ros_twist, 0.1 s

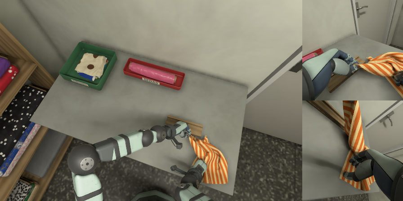R 443 -64 13, 1 -1 -100, 89 -46 1, 32, tips 12 17 104, 18 61 105, 3 61 105, -11 61 102. L 556 22 106, -11 -56 -82, -98 20 -1, 0, tips 12 -37 103, 19 -45 105, 4 -45 105, -11 -41 102. Base. Camera 311 111 957, 38 15 -91, 34 -94 -1

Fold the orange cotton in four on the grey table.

right_twist: {linear: {x: -0.002, y: 0.001, z: -0.009}, angular: {x: 0.00, y: 0.00, z: 0.00}}
right_gripper: {position: 0.031}
right_thumb: {thumb_x: 0.011, thumb_y: 0.000, thumb_z: 0.000}
right_index: {index_x: 0.000, index_y: 0.000, index_z: 0.000}
right_middle: {middle_x: 0.000, middle_y: 0.000, middle_z: 0.000}
right_ring: {ring_x: 0.000, ring_y: 0.000, ring_z: 0.000}
left_twist: {linear: {x: 0.000, y: 0.000, z: 0.000}, angular: {x: 0.00, y: 0.00, z: 0.00}}
left_gripper: {position: 0.000}
left_thumb: {thumb_x: 0.000, thumb_y: 0.000, thumb_z: 0.000}
left_index: {index_x: 0.000, index_y: 0.000, index_z: 0.000}
left_middle: {middle_x: 0.000, middle_y: 0.000, middle_z: 0.000}
left_ring: {ring_x: 0.000, ring_y: 0.000, ring_z: 0.000}
cmd_vel: {linear: {x: 0.000, y: 0.000}, angular: {z: 0.00}}
